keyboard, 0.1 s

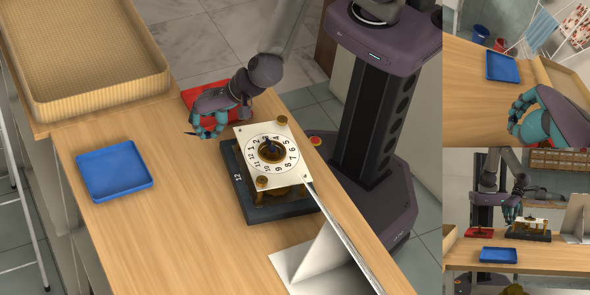R 25 1257 1193, -1 100 0, -99 -1 17, 10, tips 15 35 124, 24 58 125, 6 61 125, -10 42 56, -22 42 51. Camera 1363, 3 74 67, 100 -4 0

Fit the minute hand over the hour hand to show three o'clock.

> d21 r9 s8 q4 x10
